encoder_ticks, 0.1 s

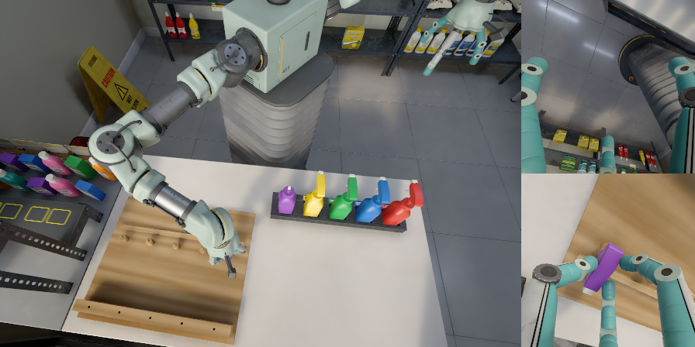R joints 59 92 -78 106 -119 85 -45, 324 -544 78, 0 0 -100, -82 -58 0, 31, tips 0 -23 147, 21 12 147, -20 12 147. L joints 127 38 -99 97 -103 125 -74, 451 199 416, 0 0 -100, 0 -100 0, 142, tips 0 82 147, 71 -41 147, -71 -41 147. Torso joints 454. Base. Camera 526 -591 879, -34 34 -88, 72 69 -1
2721,3091,1162,3254,694,3016,1539,31,0,-23,147,21,12,147,-20,12,147,3493,2485,920,3155,871,3470,1201,142,0,82,147,71,-41,147,-71,-41,147,454,0,0,2048

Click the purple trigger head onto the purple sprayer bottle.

2714,3088,1156,3251,696,3000,1546,13,0,-13,142,9,5,141,-9,5,141,3493,2485,920,3155,871,3470,1201,142,0,82,147,71,-41,147,-71,-41,147,454,0,0,2048
